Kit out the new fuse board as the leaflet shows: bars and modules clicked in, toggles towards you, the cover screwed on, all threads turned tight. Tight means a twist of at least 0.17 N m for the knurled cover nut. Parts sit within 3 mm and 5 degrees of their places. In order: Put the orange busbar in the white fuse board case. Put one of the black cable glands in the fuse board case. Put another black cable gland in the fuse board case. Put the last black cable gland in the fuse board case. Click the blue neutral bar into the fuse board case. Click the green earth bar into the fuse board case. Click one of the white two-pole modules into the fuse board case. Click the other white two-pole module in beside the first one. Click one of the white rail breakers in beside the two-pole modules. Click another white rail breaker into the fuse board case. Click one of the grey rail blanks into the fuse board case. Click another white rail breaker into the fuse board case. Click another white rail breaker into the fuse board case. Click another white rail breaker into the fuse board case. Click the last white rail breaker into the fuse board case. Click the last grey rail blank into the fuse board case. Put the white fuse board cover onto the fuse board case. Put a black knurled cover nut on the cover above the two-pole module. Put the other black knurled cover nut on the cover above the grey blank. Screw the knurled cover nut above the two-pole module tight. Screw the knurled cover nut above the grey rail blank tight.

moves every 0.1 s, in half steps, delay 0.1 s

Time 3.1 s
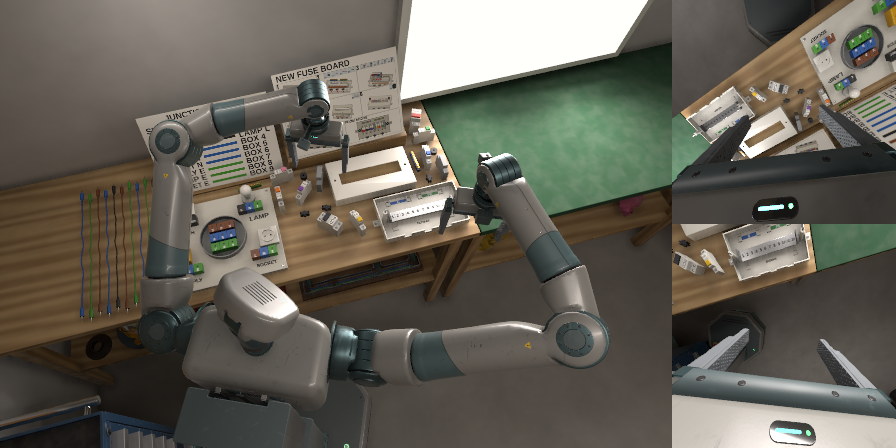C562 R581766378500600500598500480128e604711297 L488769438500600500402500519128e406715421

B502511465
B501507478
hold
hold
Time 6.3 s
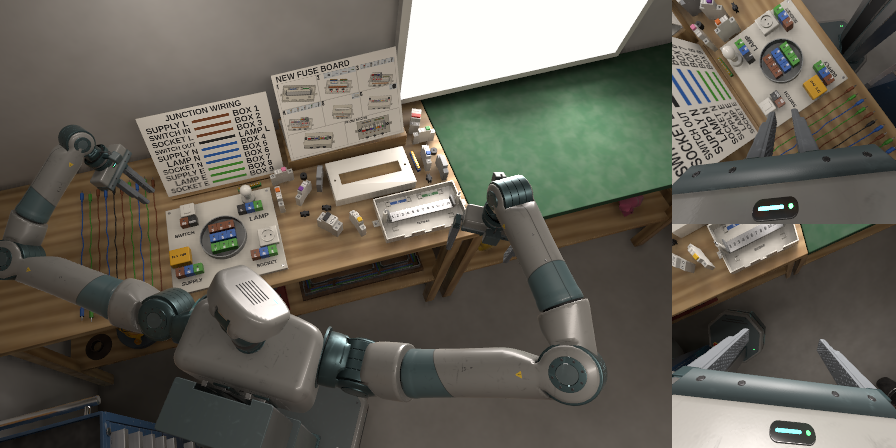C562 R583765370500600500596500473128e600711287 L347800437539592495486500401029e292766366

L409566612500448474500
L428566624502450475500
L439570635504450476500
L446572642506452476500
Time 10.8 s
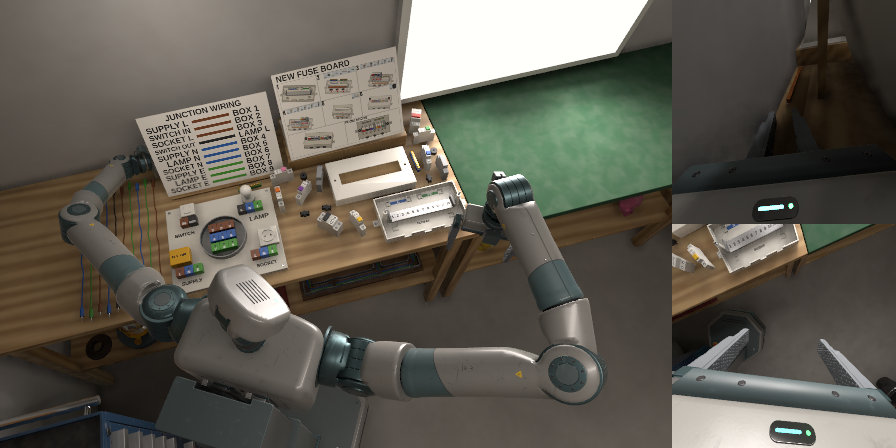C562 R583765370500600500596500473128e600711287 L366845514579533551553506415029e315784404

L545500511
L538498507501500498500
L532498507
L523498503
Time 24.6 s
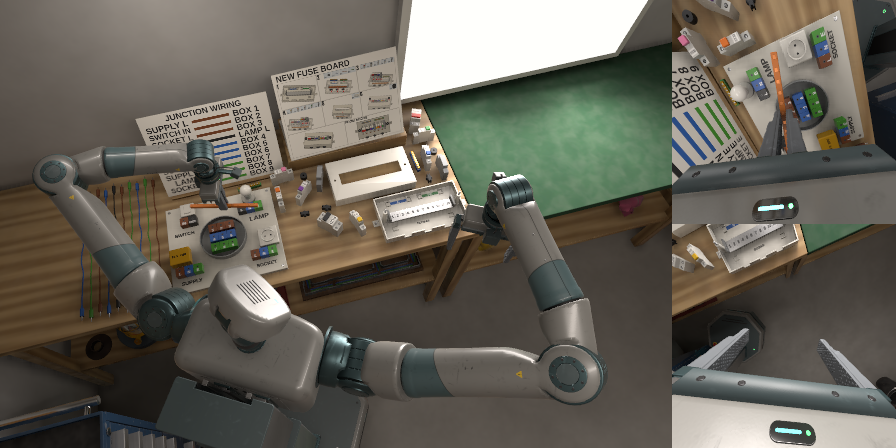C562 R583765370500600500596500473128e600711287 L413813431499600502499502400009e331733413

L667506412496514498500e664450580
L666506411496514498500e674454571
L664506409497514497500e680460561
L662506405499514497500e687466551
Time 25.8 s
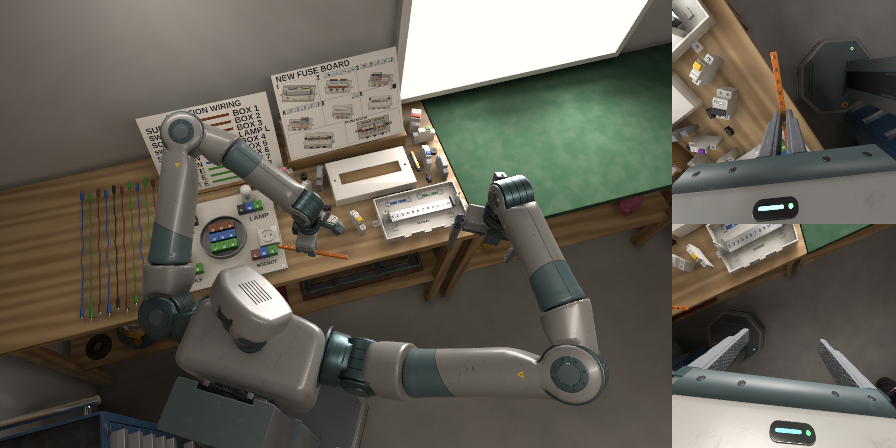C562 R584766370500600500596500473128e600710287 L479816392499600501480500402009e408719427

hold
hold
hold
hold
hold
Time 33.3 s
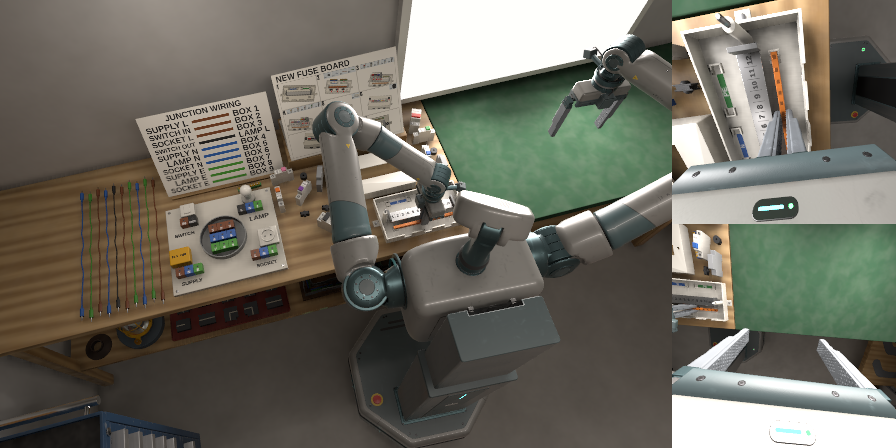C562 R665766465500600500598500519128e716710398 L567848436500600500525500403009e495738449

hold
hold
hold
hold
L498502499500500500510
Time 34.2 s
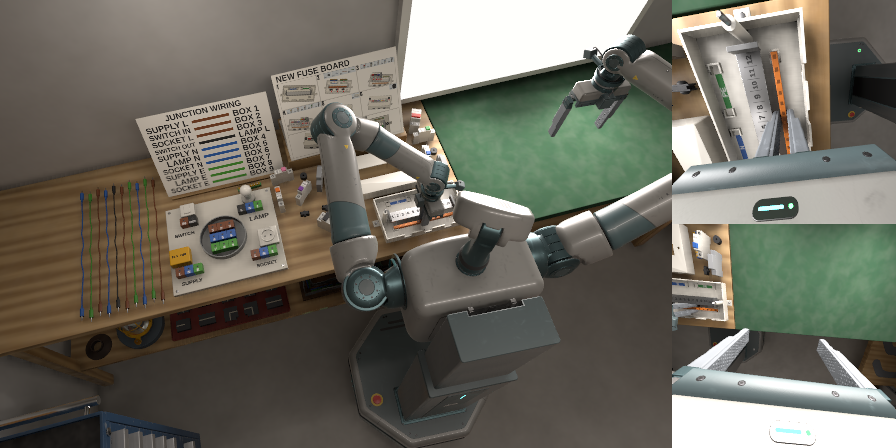C562 R665766465500600500598500519128e716710398 L567849437500600499525499403014e494739449

L498454499500498500500
L501414513500484500500
L506382533500466500500e483422469
L512372564502438501500
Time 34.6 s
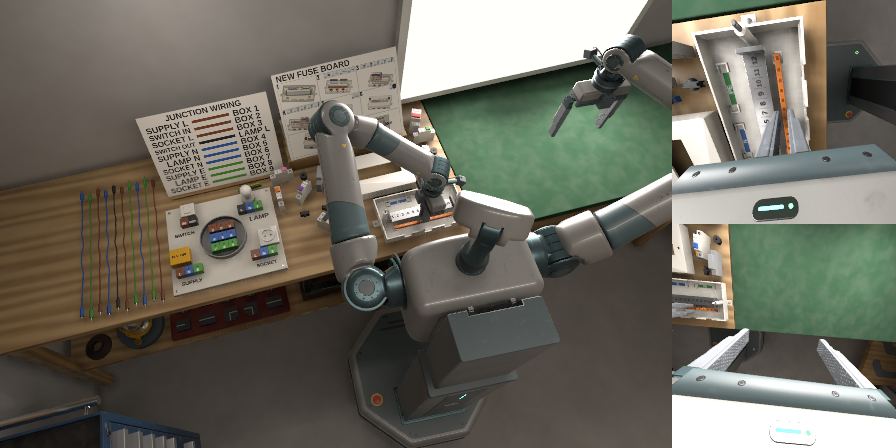C562 R665766465500600500598500519128e717710398 L567839438500600499531499405014e492732446

L517386588502412501500
L523422605500394500500
L523456616500384500500
L523486620500382500500e548492505
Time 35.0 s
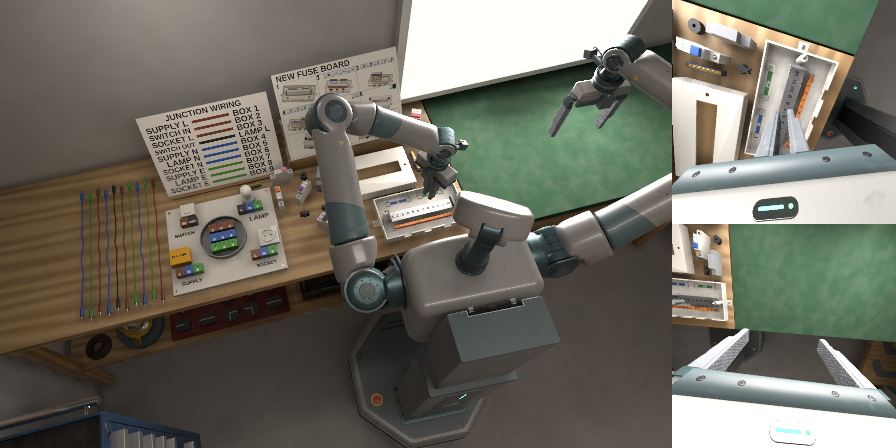C562 R665766465500600500598500519128e717711398 L570824453500600499574499432014e493723443

L522510622502380501500e554506512
L524546619504384502500e565526521
L520578611504392502500e568550529
L515590587504416502500
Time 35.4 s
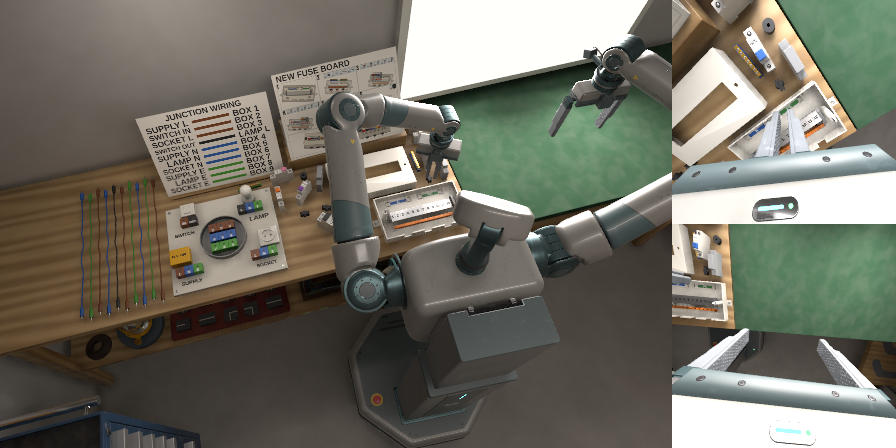C562 R665766465500600500598500519128e717710398 L574829472500600499599500489014e502726445

L509580560504442502500
L504554532503468499500
hold
hold
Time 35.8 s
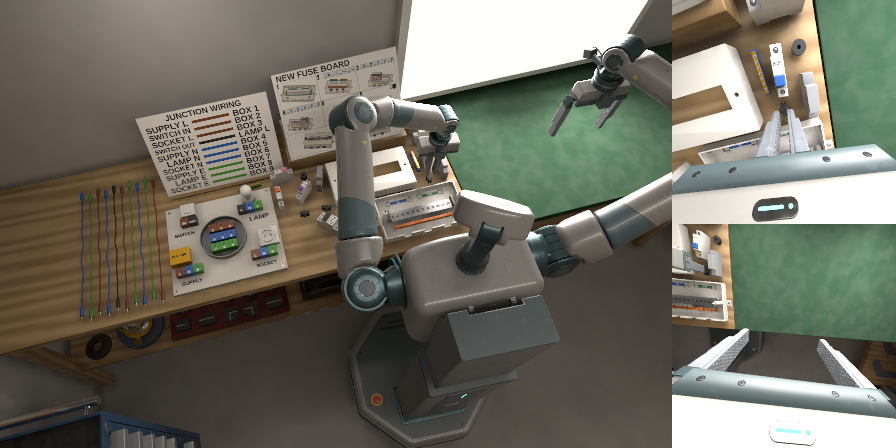C562 R665766465500600500598500519128e717710398 L575840480500600499599500514014e507732448

hold
L499500497502500501500
hold
hold
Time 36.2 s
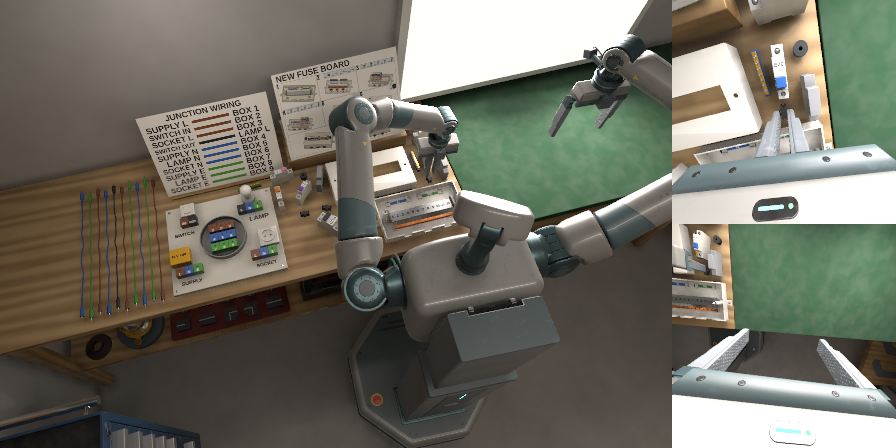C562 R665766465500600500598500519128e717710398 L575840480500600500599500515014e507732448

hold
L499498497500500500517
hold
hold
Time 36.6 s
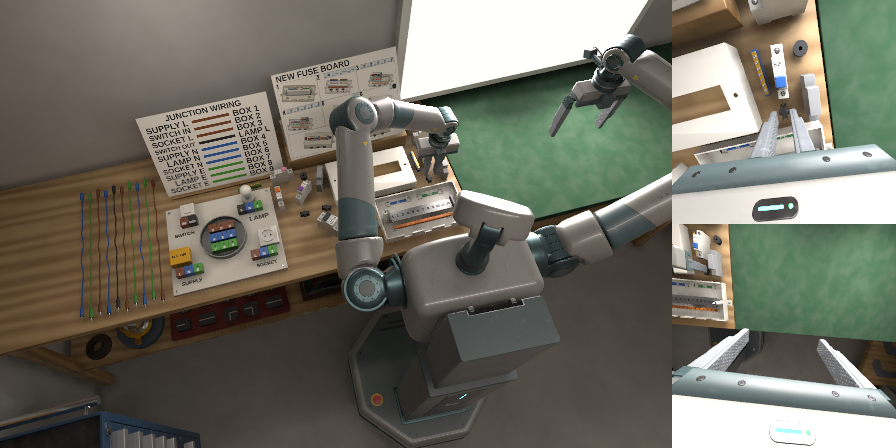C562 R665766465500600500598500519128e717710398 L575840480500600500599500515031e507732448

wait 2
L498506495500498500500
L499516493500496500500
L499534491
L500546494
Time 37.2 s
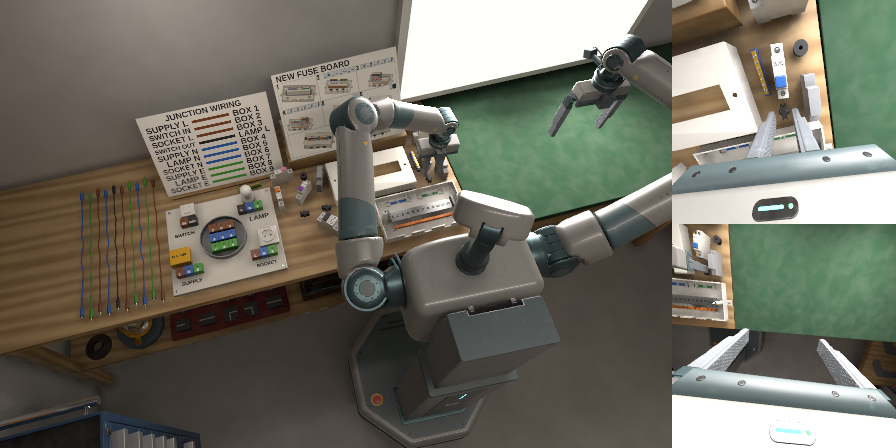C562 R665766465500600500598500519128e717710398 L576842480500600500599500516031e508733449

L500546496
L499538497
L498522499
hold
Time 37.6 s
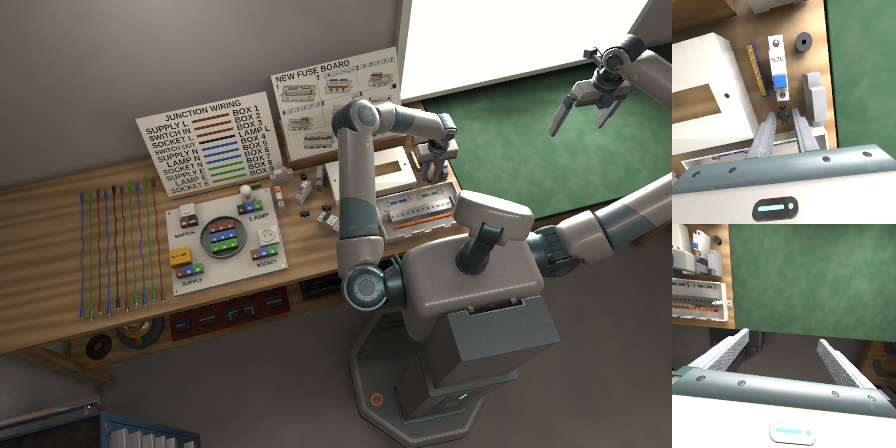C562 R665766465500600500598500519128e717710398 L576848479500600500599500517031e509737450

L499502497
hold
hold
L499498497500500500469
hold
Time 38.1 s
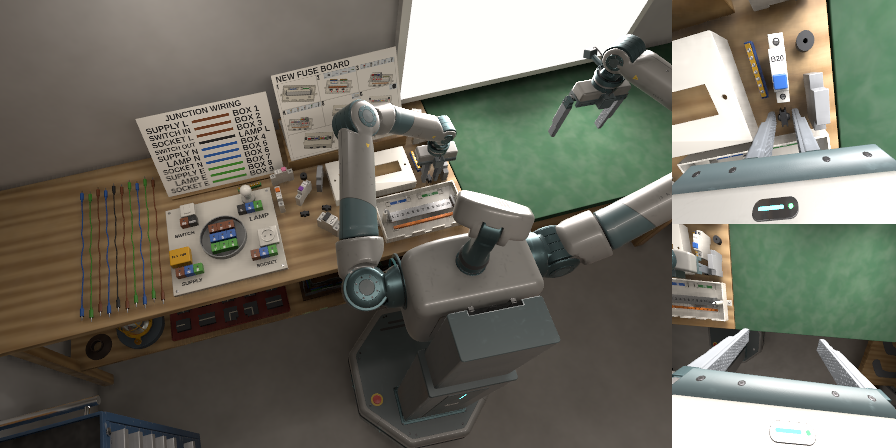C562 R665766465500600500598500519128e717710398 L576849479500600500599500517031e509738450

hold
hold
L499488497
L500468496501502498500
L502430479501516498500
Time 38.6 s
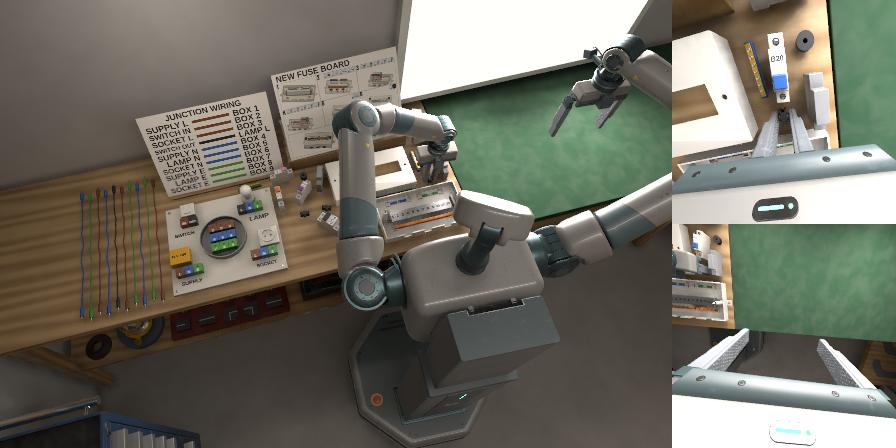C562 R665766465500600500598500519128e717710398 L576849479500600500599501517021e509737450

L508386456500538494500
L514364426499564491500
L521364400498586488500
L523394384499600487500
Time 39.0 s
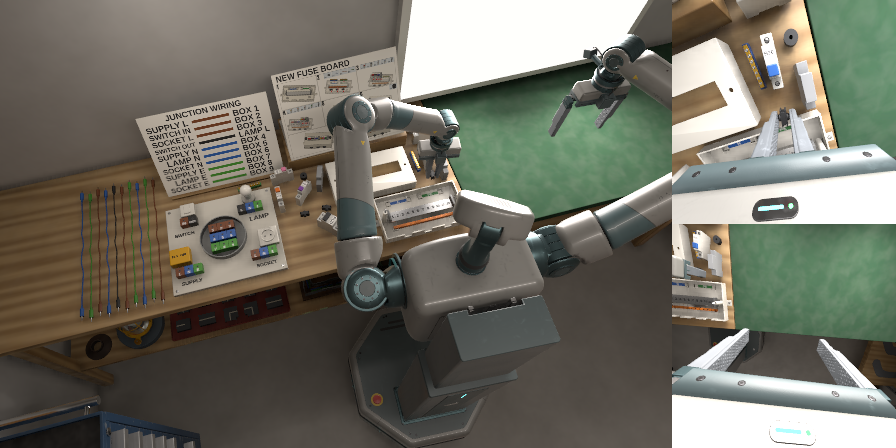C562 R665766465500600500598500519128e717710398 L577833472503600500600497496021e502726446

L526434376501608483500
L528470373501612481500e462508497
L528496373504612480500e472524505
L528526373506612481500
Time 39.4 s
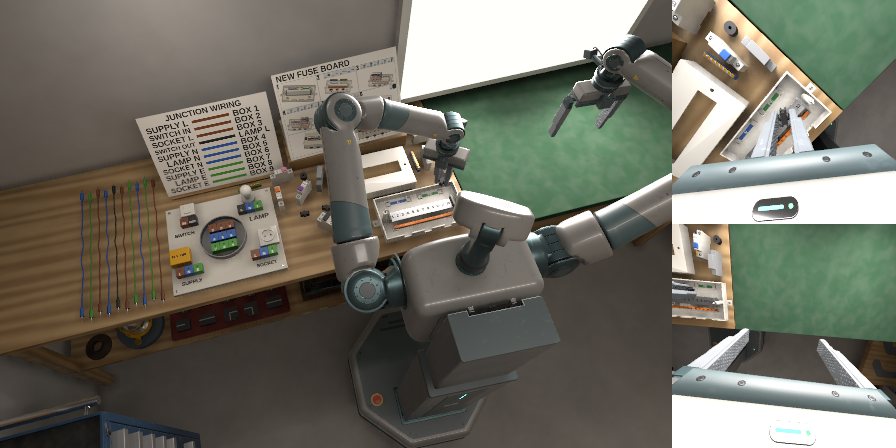C562 R665766465500600500598500519128e717711398 L582822454510599497581490442021e496725444

L526566376510608481500
L523590390510592482500
L517592418508568486500
L509570447504542491500
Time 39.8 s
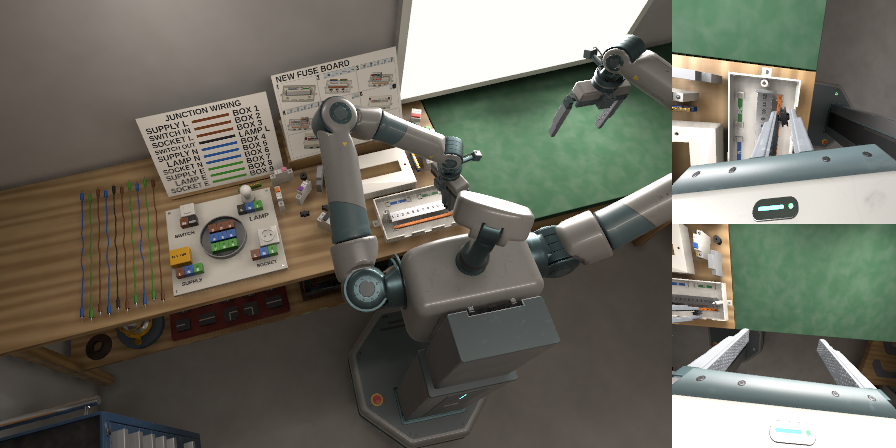C562 R665766465500600500598500519128e717710398 L586832436517598495537488408021e496735448

L505540472
L502518486
hold
hold
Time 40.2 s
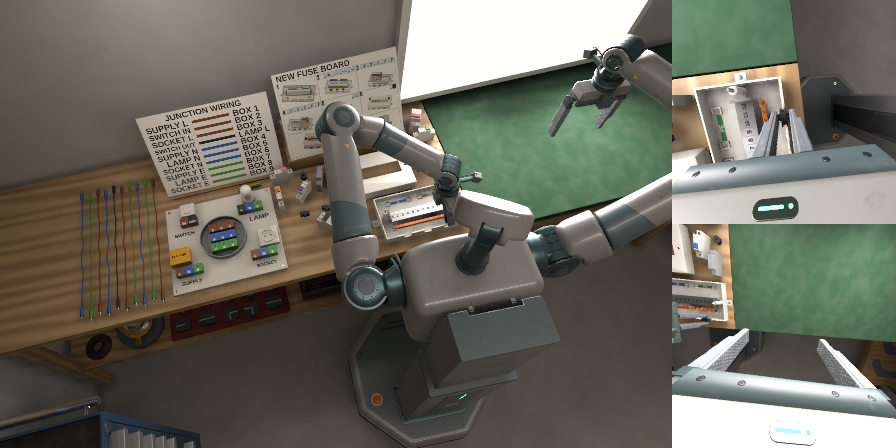C562 R665766465500600500598500519128e717710398 L587839431520598493524488404021e497739449

hold
hold
L499506497500502500500
L497512497
L497514497
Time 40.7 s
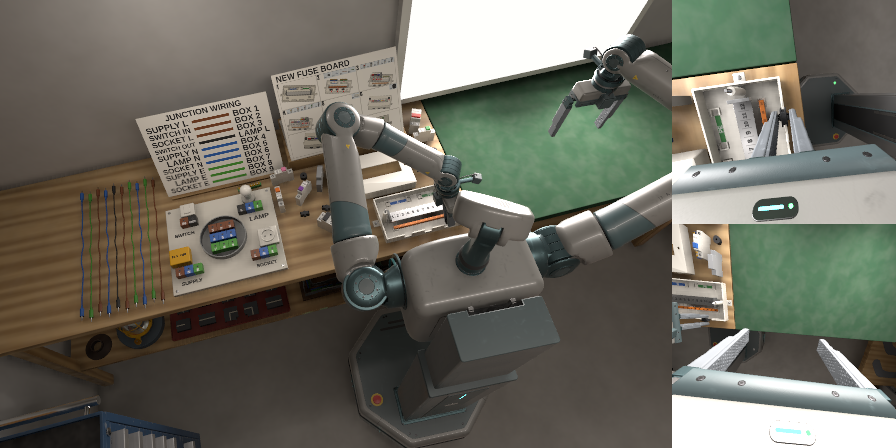C562 R665766465500600500598500519128e717710398 L587840431519598493524488404021e497740450

L499510497
L500506494
L500502489
L500500489502500501500
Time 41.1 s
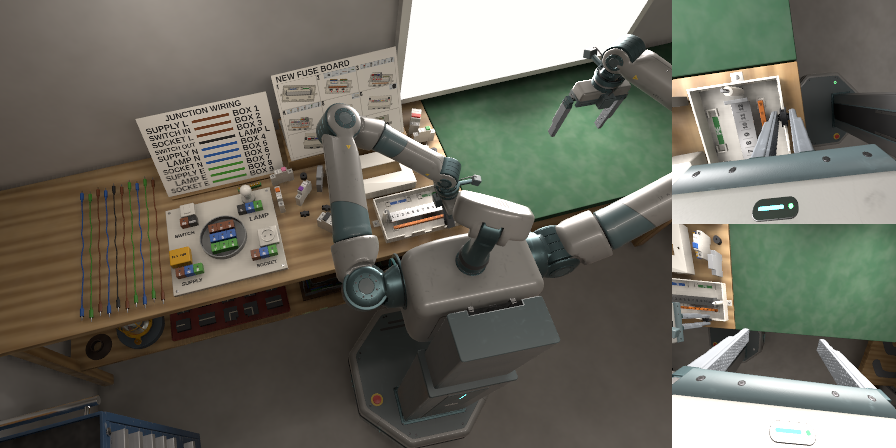C562 R665766465500600500598500519128e717710398 L587842431519598493523488403021e498741450

L499500491506500500500
L495500491510500502500
L492502492515498506500e528472496
L492504492513498514500e552468496
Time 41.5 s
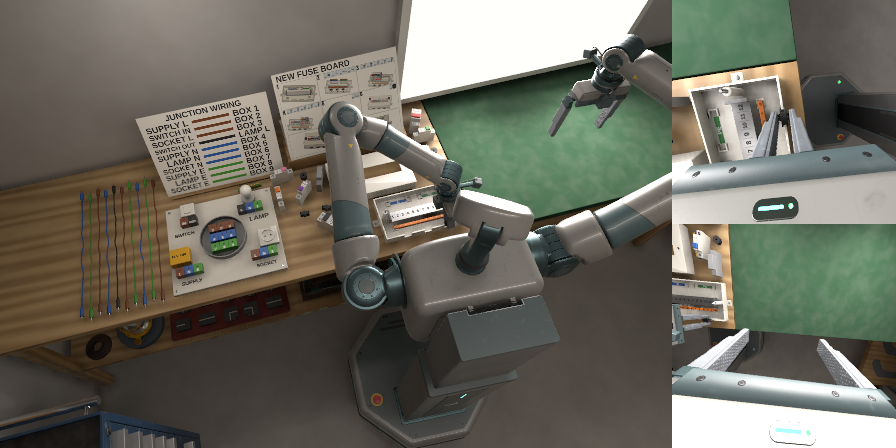C562 R665766465500600500598500519128e717710398 L587842431518598498524494403021e500738450

L495504496510498524500e573468496
L496504498502500525500
L497504501499500523500
L499506502497500518500
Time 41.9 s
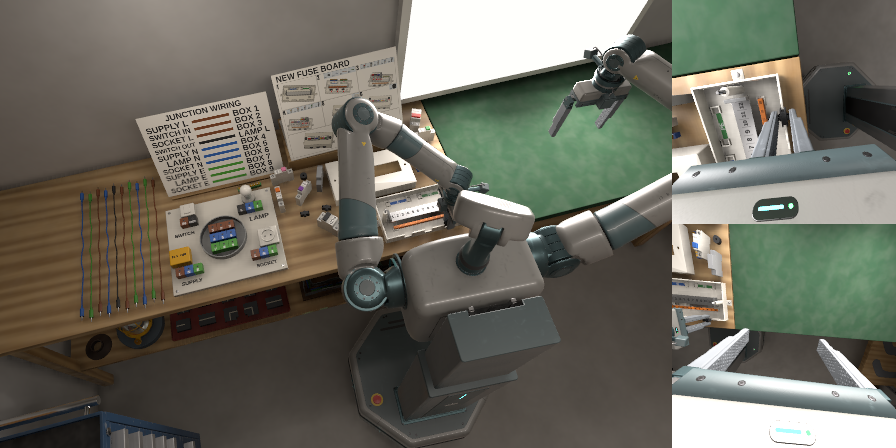C562 R666766465500600500598500519128e717710398 L586842431507600502524500403021e510734449

L500510500496500516500
L501518498
L501526498
L501530498
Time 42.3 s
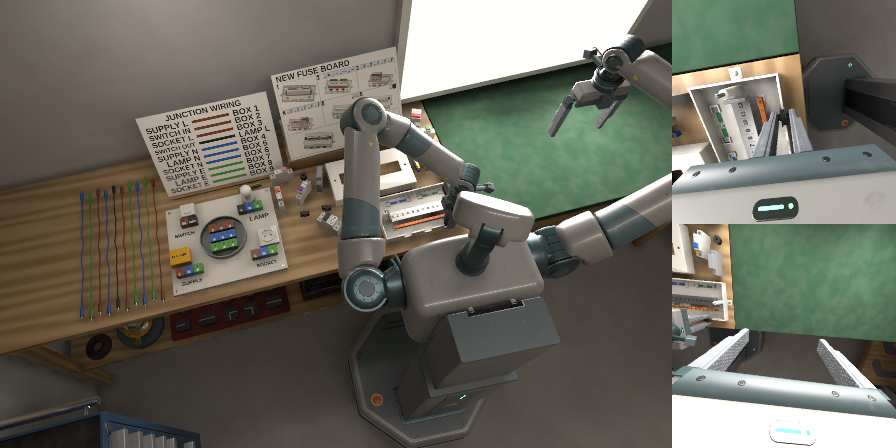C562 R665765464500600500598500519128e716710398 L586843431500600500524500403021e514734449

L501530498
hold
hold
hold
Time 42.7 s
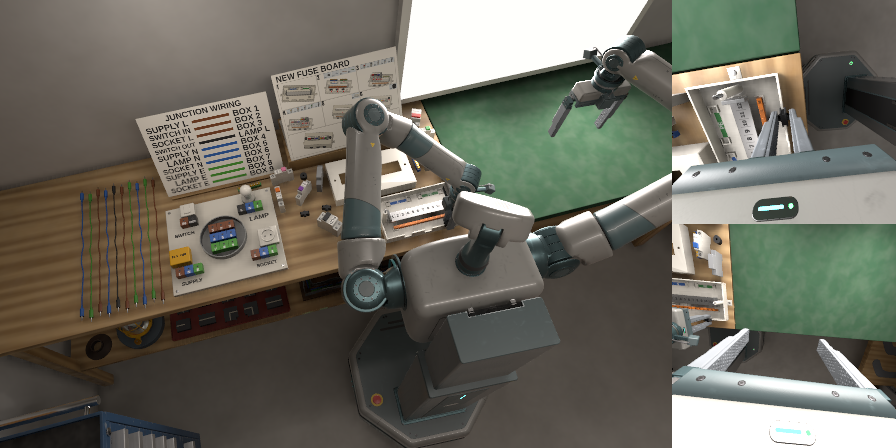C562 R665765464500600500598500519128e716710398 L586843431499600500524500403021e515735449

L501514498
L501502498
L501488498
L501478498501500498500
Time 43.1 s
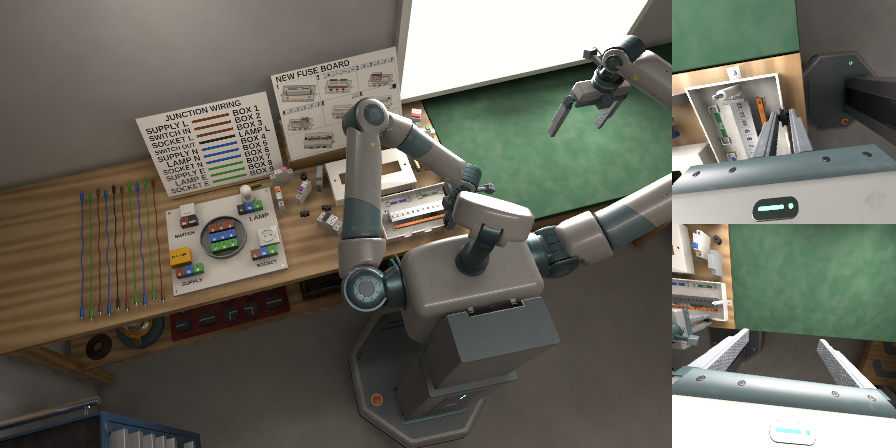C562 R665766465500600500598500519128e716711398 L586843431499600500524500403021e515735449

L501476498
hold
L499490497
L498496499e505494498
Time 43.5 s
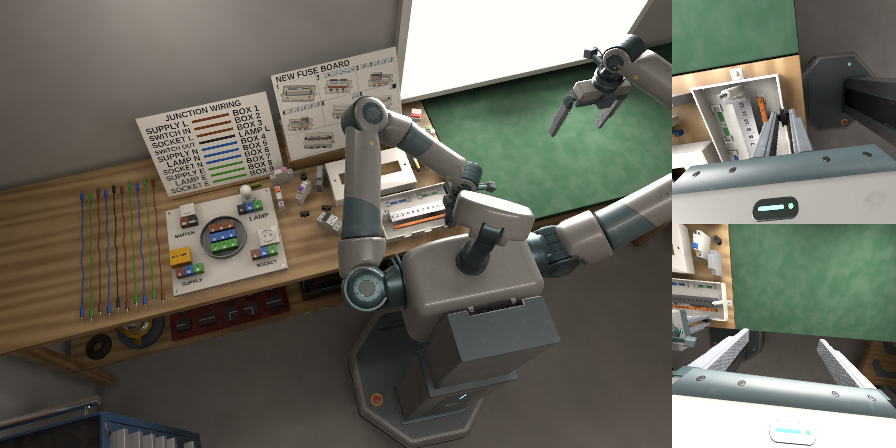C562 R665765464500600500598500519128e716710398 L587840430500600500524500403021e514733449

hold
hold
hold
L497504501488502503500
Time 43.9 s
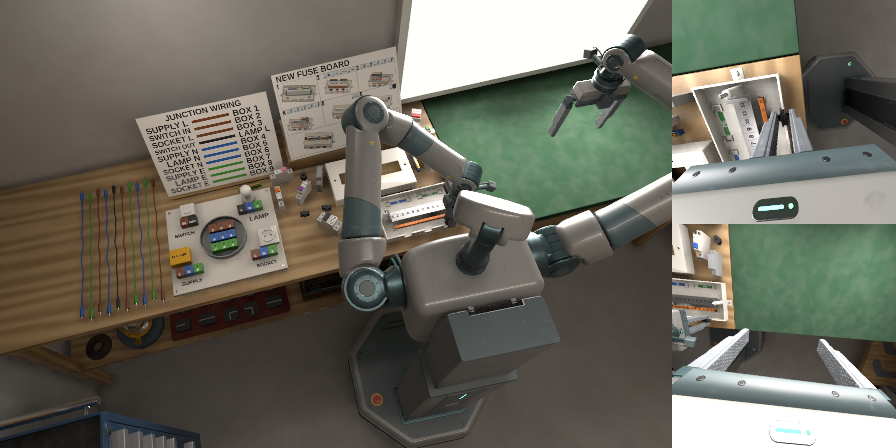C562 R665766465500600500598500519128e717710398 L587840431500600500524500403021e515732448

L497508503474504506500
L497510503474504506500
L498508499481502503500
L499504491
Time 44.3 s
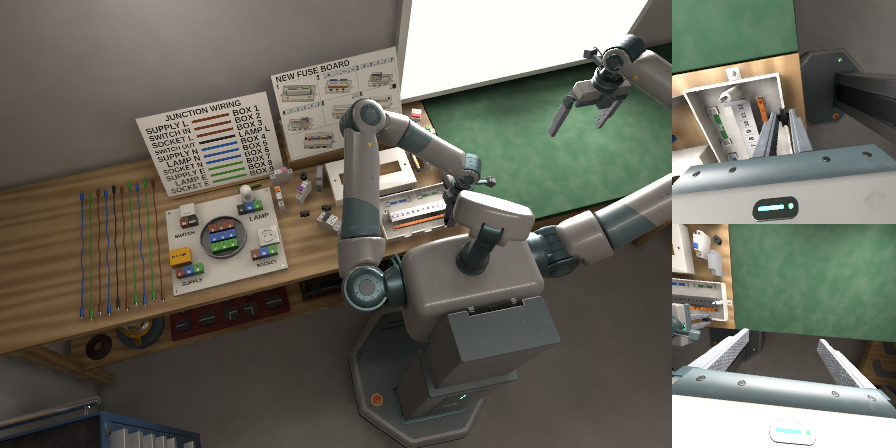C562 R665766465500600500598500519128e716710398 L586841431497599488523489403021e513737450

L502502486
L502502486503500499500
L500504489506500500500
L497502492510498502500
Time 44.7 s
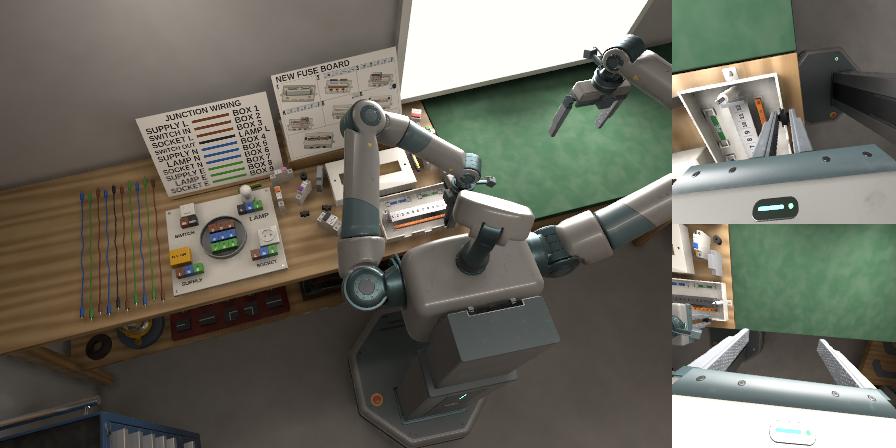C562 R665766465500600500598500519128e717710398 L587842431496599489523490403021e514737450

L492502494516498504500
L492502494513498514500
L493504497510500522500
L496504500504500526500
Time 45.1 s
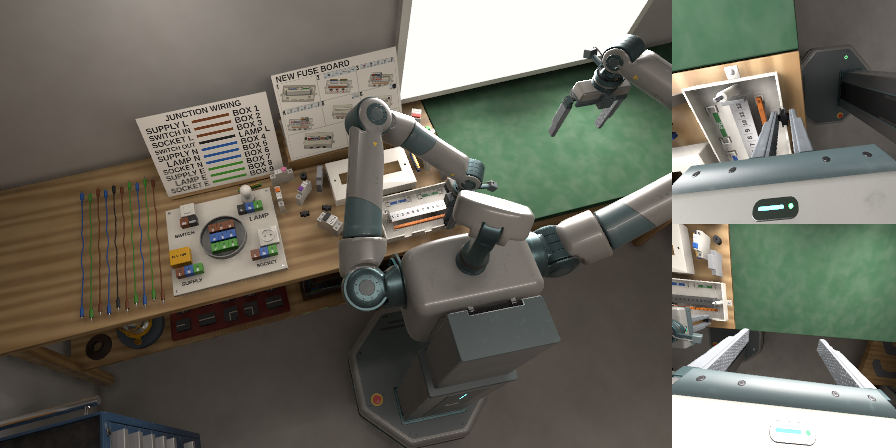C562 R666765464500600500598500519128e717710398 L586842430491600496524498403021e520734449

L496504505501500524500
L497506503499500519500
L499510502497500516500
L501514498
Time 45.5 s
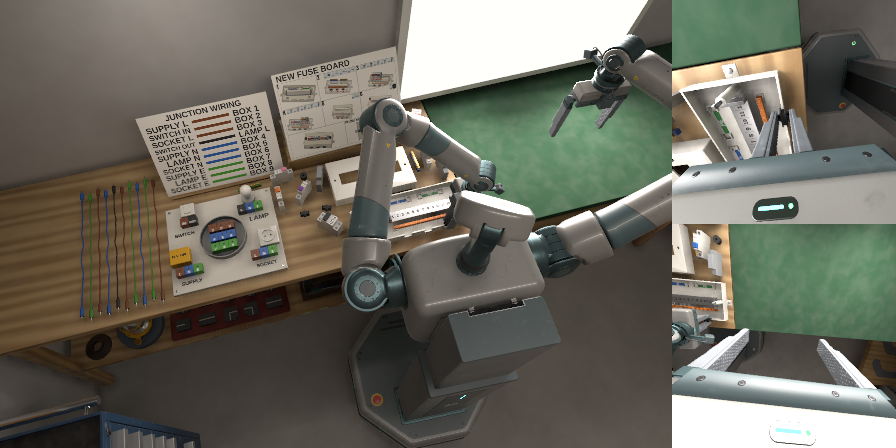C562 R665766465500600500598500519128e716710398 L586843431480598495524500403021e527734448

L499520497
L499520497
L499516497
L499510497
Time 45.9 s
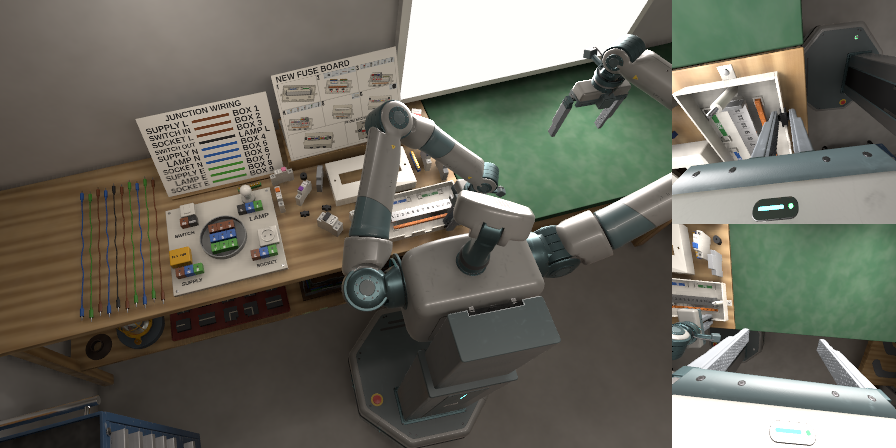C562 R665766465500600500598500519128e716710398 L586846431477597495524500403021e530737448

hold
hold
L499500497500500500510
hold
